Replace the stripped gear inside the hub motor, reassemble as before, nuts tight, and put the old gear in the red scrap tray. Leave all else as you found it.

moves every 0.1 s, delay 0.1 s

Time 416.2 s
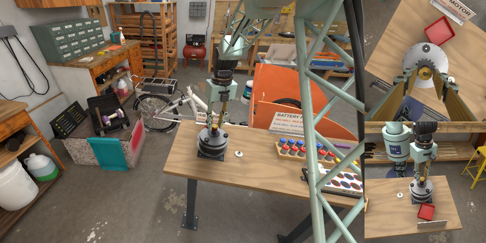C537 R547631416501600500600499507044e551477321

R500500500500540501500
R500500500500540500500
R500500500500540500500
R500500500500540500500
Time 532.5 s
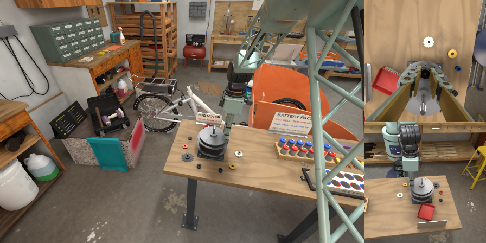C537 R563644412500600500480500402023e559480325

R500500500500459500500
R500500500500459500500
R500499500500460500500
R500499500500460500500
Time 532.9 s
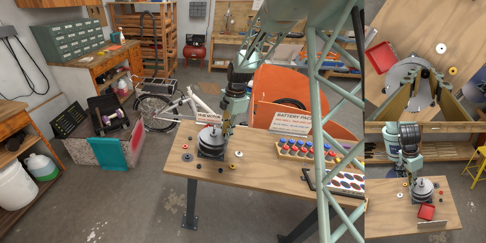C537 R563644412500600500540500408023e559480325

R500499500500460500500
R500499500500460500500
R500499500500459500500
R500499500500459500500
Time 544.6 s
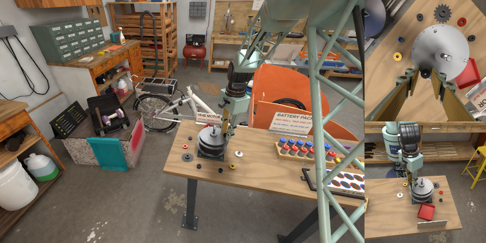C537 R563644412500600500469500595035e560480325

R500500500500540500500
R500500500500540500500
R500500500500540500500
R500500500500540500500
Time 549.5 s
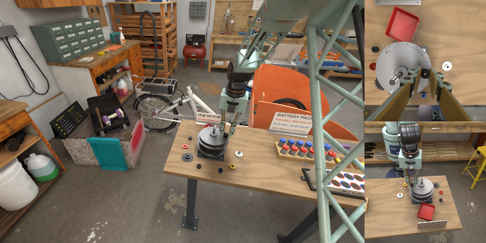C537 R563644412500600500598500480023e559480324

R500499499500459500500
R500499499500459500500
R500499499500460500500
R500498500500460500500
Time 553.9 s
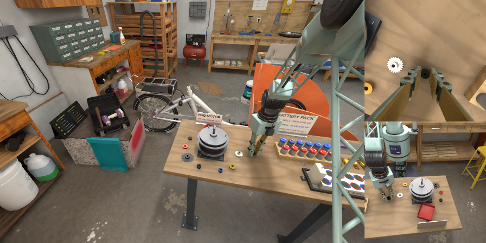C537 R606674406500600500598500518023e587496336

hold
R500501500500500500518
hold
hold
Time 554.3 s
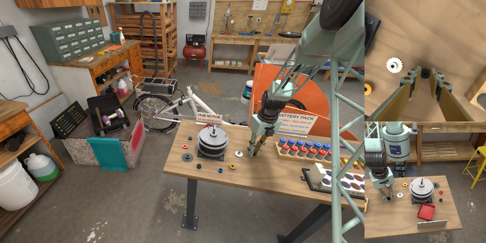C537 R606674406500600500598500517024e587497337

hold
R500500500
R500487500
R499469500500500500517
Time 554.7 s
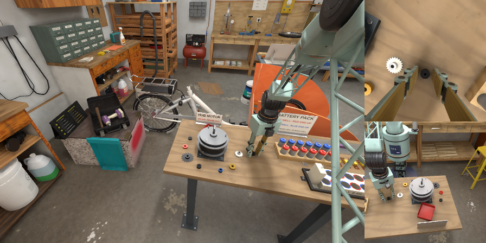C537 R606674406500600500598500517041e587497337

R493455501
R485452502
R474454504
R466455505
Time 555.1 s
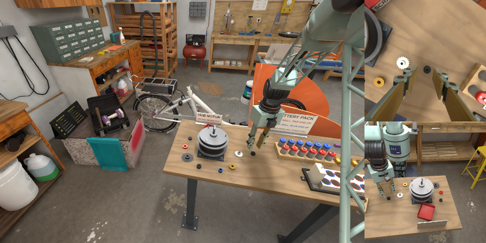C537 R601656407500600500598500517056e581484326

R459457507
R456460507
R453462507
R452465507
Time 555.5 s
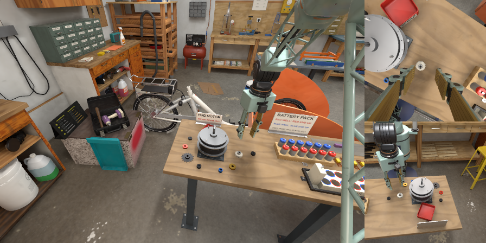C537 R586639410501600500598499517058e572478321

R450467508
R449471509
R449477508
R450483508
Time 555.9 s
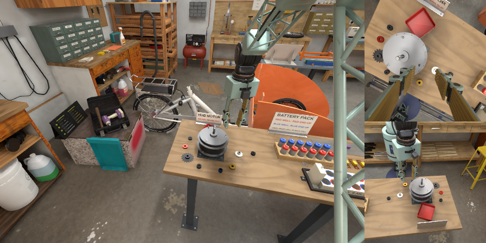C537 R565625413501600500598499517058e560473316

R459496506
R472511505
R486525503
R495533501
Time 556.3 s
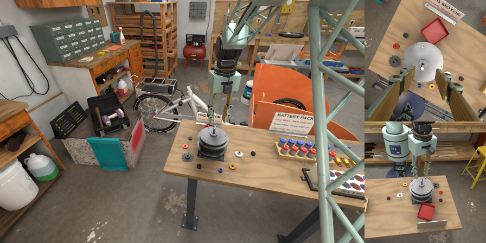C537 R548622416501600500598499517058e551474317

R500536500
R501537500
R500531499
R500523500
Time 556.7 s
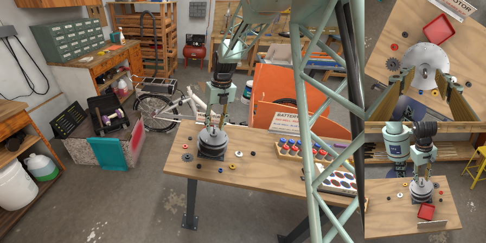C537 R547637416500600499598500517058e551480324

R500512500
R500506500501500500460
R500503500501500500460
R500501500500500500460
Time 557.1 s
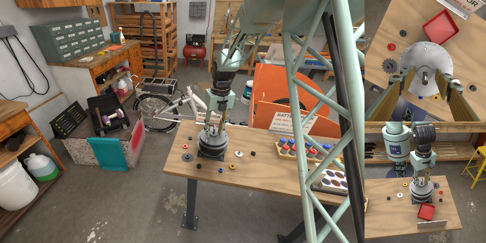C537 R547644416500600500598500517058e551482327

R500500500500500500460
R500500500500500500490
R500500500500500500490
R500500500500500500490
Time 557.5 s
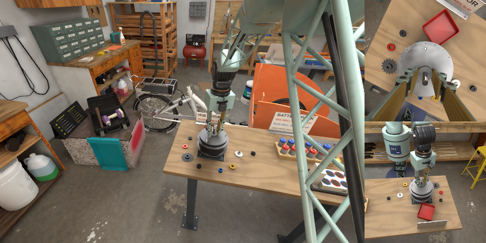C537 R547644416500600500598500517036e551482327

hold
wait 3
R500489500
R500477500
R500465500
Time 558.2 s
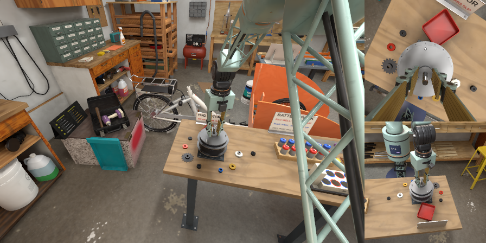C537 R547643416500600500598500517036e551482326

R500461500
R500459500
R501462500
R506471503
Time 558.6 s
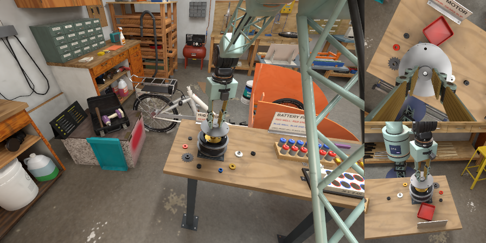C537 R547627416500600500598500517036e551475319

R514481507
R529493513
R542502519
R551510522
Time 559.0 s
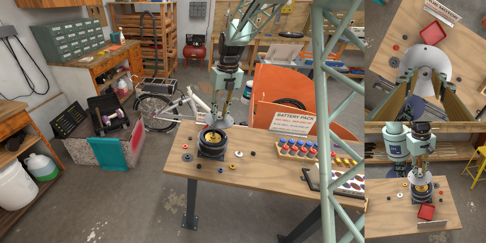C537 R553618419500600500598500518036e554474317

R554514524
R554520524
R551527522
R543537519
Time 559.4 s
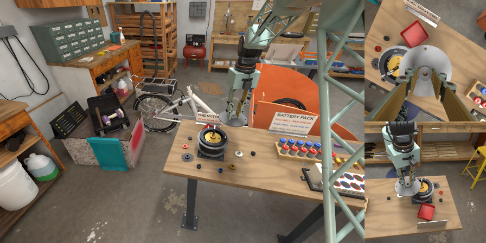C537 R575624428498600498598502517036e566483327

R535545515
R523554510
R512559506
R504557502
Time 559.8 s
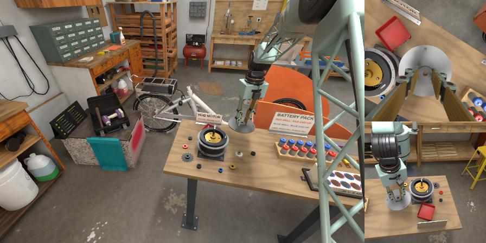C537 R591643435498600498598502517036e576495338

R501552500
R499543499
R498535500
R499523499
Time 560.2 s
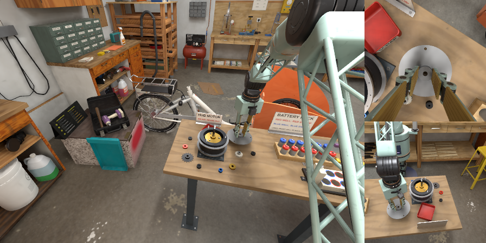C537 R592666436500600499598500517036e577506346

R499513499
hold
hold
hold
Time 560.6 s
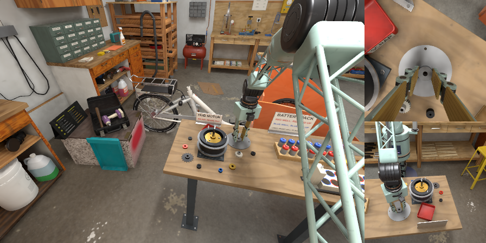C537 R592673435500600500598500517036e578509349

hold
hold
R500501501
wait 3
R500502500500500500522
hold
hold
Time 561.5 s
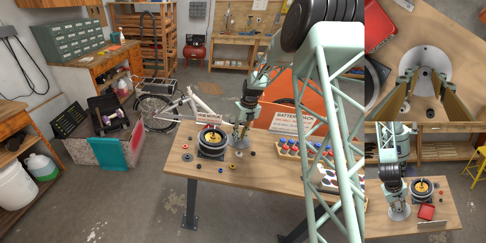C537 R592673436500600500598500517036e578510349

hold
hold
hold
R500492500
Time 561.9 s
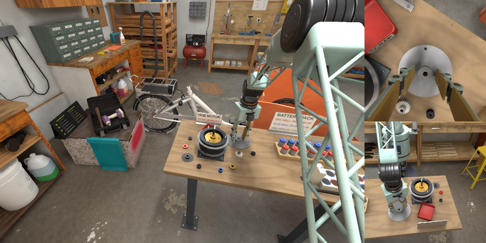C537 R592673436500600500598500517058e578510349

R500477500
R498461499500509500486
R495452498500525500500
R490449496500535500500
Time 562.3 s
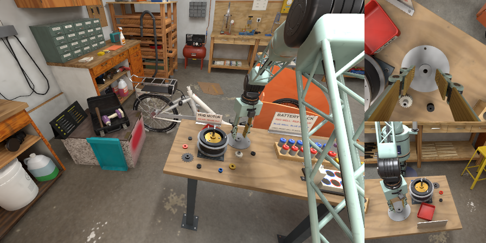C537 R592664435500600500599500512059e577505345

R484449493499538500500
R478452490499538500500
R472457487499537500500
R467461485499536501500
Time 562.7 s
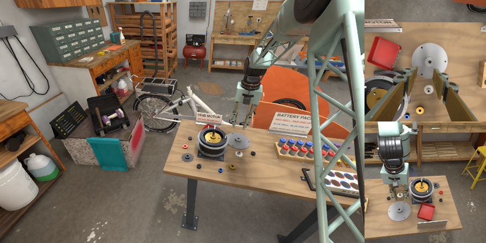C537 R585643433500600501591500459045e572491335

R463467484499536501500
R461472483499535501500
R458477481498534501500
R458483481498534501500
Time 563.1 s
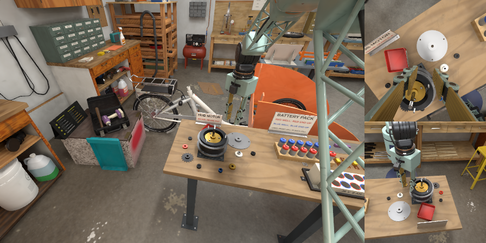C537 R568626425501600501551501414044e560478323

R458488481499535501500
R463496483499535501500
R471504486499536502500
R481515493499531502500
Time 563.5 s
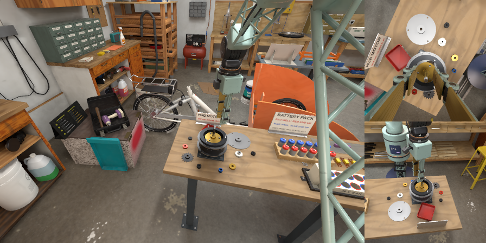C537 R553622418501600501508501400044e554474318

R491527496499517501500
R498537499499505501500
R501544500
R501541500
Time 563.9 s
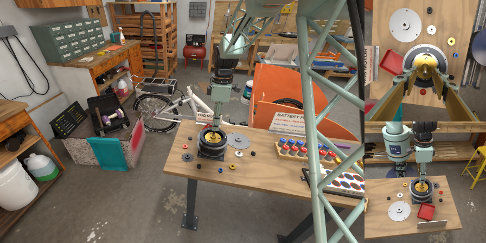C537 R547635415501600500478500402045e551479323

R500534500
R500524500
R500512499
R500504500501500500460
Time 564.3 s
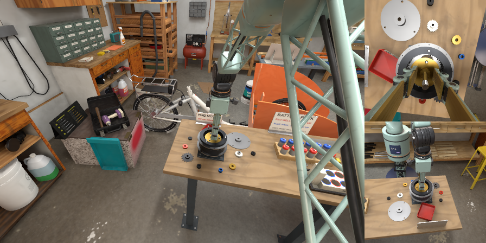C537 R548647416500600499479499402045e551484329

R500500500501500500460
R500500500500500500460
R500500500500500500464
hold
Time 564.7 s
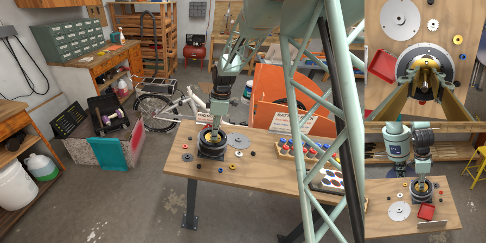C537 R548649416500600500479500402029e551484329

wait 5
R500499500
hold
hold
R500486501
R500472500
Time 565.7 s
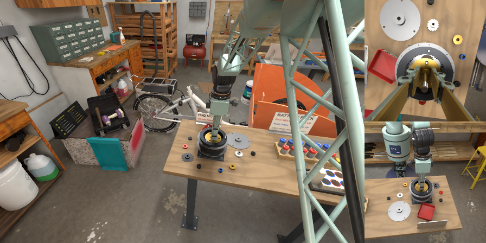C537 R548648416500600500479500402029e551484329

R500460500
R500457500
R500455500
R501456499
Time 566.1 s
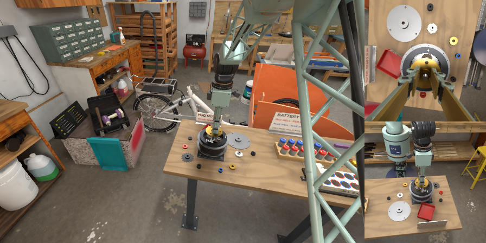C537 R548634416500600501479501402029e551477321

R507467496
R515480490
R527496483
R536511476
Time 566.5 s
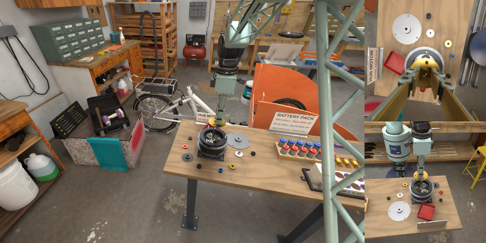C537 R551619414500600500479501402029e553471314

R542522472
R544528471
R543532472
R542535473
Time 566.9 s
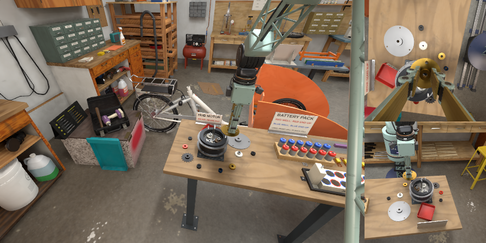C537 R568627402499600501479501402029e562469310

R540537473
R539539474
R537541475
R535543477
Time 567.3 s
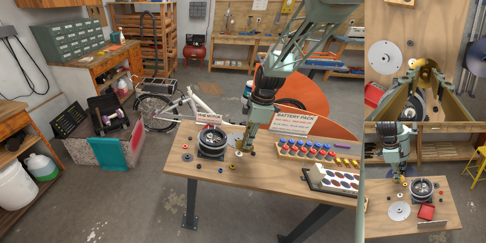C537 R585643391499600501479500402029e572471312

R528544481
R519542487
R510539493
R502533498
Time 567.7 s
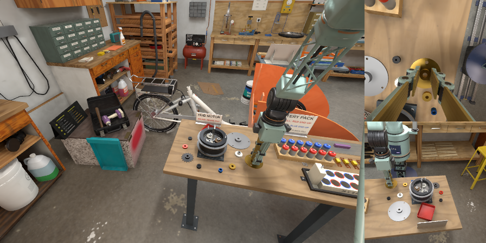C537 R597662382499600500478500402029e582479320

R499523500
R499513501
R500505501
R500501500
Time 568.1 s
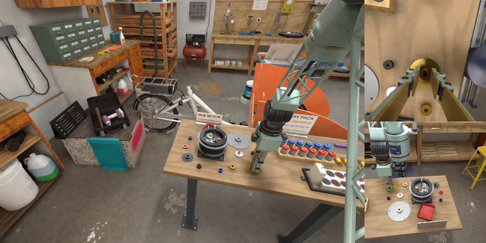C537 R598673382500600500479500402029e584485327

hold
hold
R500501500500500500515
hold
hold
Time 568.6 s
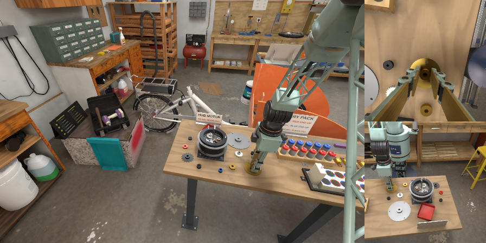C537 R598673382500600500479500402033e584485327

hold
R500491500
R500475500
R496464503500500500486
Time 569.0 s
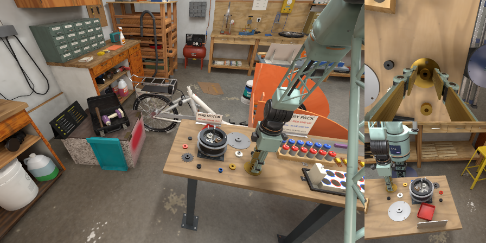C537 R598671382500600500479500402044e584485326

R489463508
R479464516
R471459522
R464456527
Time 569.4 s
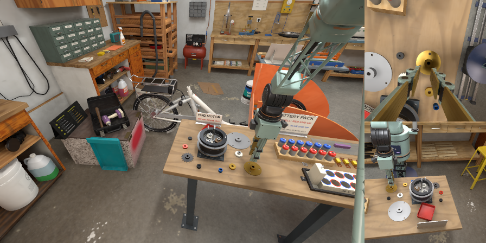C537 R592654387500600500478500402030e578476318

R461457529
R460459531
R460460532
R459463532
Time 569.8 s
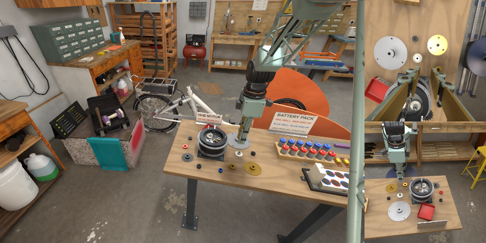C537 R575636399501600500478500402030e567471313

R459466531
R464476527
R473489521
R484499513
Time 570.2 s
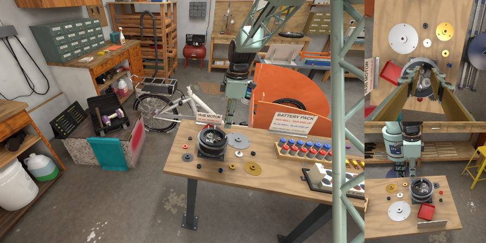C537 R559623411501600499478500402030e558471314

R494501506
hold
R500500500
hold
